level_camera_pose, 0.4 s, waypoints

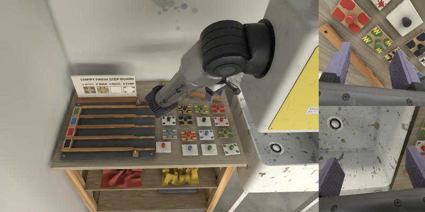R 565 715 643, -14 99 -2, -95 -14 -27, 94. L 270 795 795, 0 100 0, -80 1 -60, 60. Base. Camera 1743, 0 74 67, 100 0 0
R641679411486599498405486473094 L567699449500600500420501440060 B500500500

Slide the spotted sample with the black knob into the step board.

L537715435500600500458500409060
